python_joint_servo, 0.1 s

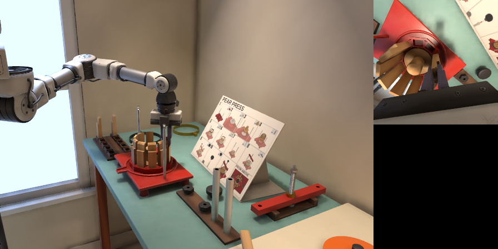R joints -45 101 93 106 80 84 -112, 724 -68 901, 0 -1 -100, 79 -61 0, 10. Torso joints 610. Base. Camera 228 -1065 1349, 48 82 -32, 87 -50 2
arm.servo_j([-0.790, 1.756, 1.625, 1.848, 1.399, 1.464, -1.957])
arm.gripper.move(0.010)
torso.move(0.610)
base.move(0.000, 0.000, 0.000)

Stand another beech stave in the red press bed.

arm.servo_j([-0.789, 1.755, 1.628, 1.850, 1.404, 1.460, -1.959])
arm.gripper.move(0.026)
